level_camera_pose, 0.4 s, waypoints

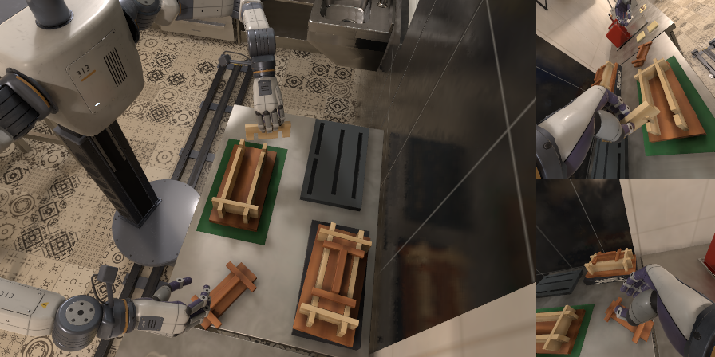R -145 751 198, 37 64 67, 88 0 -48, 27, tips 15 25 124, 21 68 125, 4 68 125, -12 68 121, -28 70 109. L -3 787 662, 11 99 -13, -5 14 99, 7, tips 16 -35 124, 21 -57 125, 4 -57 125, -12 -56 122, -27 -54 109. Base. Camera 945, 1 85 53, 100 -1 0
R464688300537564567588500452027t500500500i500500500m500500500r500500500l500500500 L499697415511599487495514599007t500500500i500500500m500500500r500500500l500500500 B500500500

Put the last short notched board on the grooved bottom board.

R464688300536564568588500453028 L489698412507598481527517595000t501483494i499511496m500504498r500501499l500499500 B500501500
